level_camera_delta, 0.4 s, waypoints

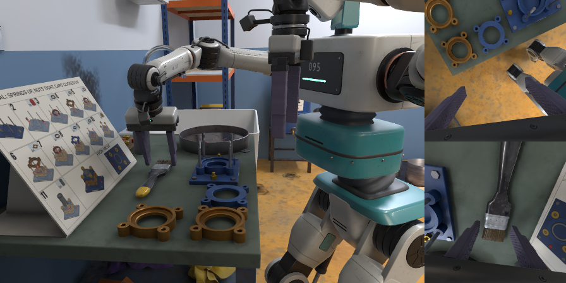R -154 300 886, 4 93 36, -99 0 12, 66. L 142 145 636, 0 100 0, 39 0 92, 128. Base. Camera 331, -1 27 96, 100 2 0

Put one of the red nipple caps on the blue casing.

R500470500500500500500 L501499500 B500500500
